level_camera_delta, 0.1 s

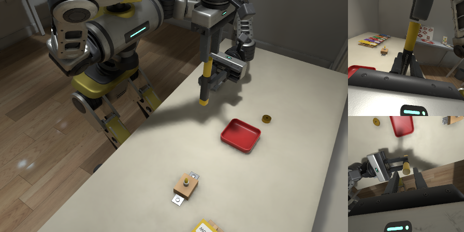R 87 353 551, 0 100 0, -62 0 -79, 38. L 88 448 554, -65 0 -76, -76 0 65, 21. Base. Camera 570, 0 73 69, 100 1 0

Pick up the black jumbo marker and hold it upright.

R501521499500500500500 L500500500500500500480 B500500500
